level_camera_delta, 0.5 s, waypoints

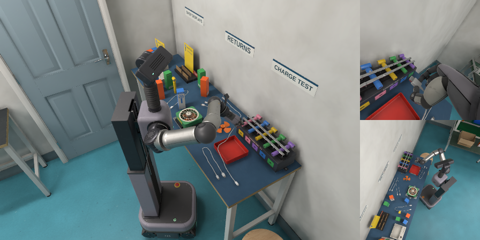R 241 986 988, 33 90 30, 69 -1 -73, 5, tips 15 26 91, 15 50 92, 5 38 53, -8 36 47. Base. Camera 1260, -6 69 73, 100 9 0

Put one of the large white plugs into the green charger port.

R575601449496545505495t501512495i502489494m500500500r500500500 B500500500
